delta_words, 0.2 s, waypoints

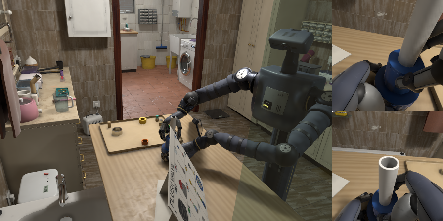R 50 622 1087, 5 85 -52, -99 0 -10, 48, tips 13 16 124, 24 79 125, 6 79 126, -10 41 56, -22 41 51. L 57 707 1073, -48 70 52, 73 0 68, 70, tips 15 -7 124, 24 -92 126, 8 -93 125, -10 -43 56, -22 -42 50. Base. Camera 727, 2 40 92, 100 -4 0

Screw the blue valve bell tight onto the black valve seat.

R down 2 near 2 cw 17 close 15t502512499i500493500m500492499r499501500l500500500 L left 1 down 2 tipaway 0 close 15t501454489i500521500m498528495r500500500l500500501 B500500500
